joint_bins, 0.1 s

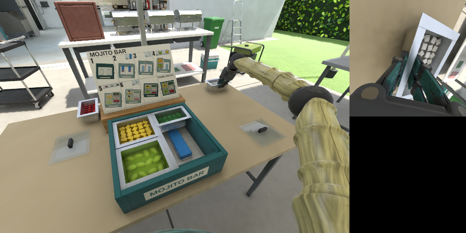R joints 96 41 80 48 100 63 -96, 1067 -493 43, 43 9 -90, 88 18 44, 13. Torso joints 454. Base. Head -8 39. Camera 136 -13 537, 77 -11 -63, -14 -99 0

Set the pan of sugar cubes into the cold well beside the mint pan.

132 128 128 129 128 131 129 0 128 128 128 128 128 128
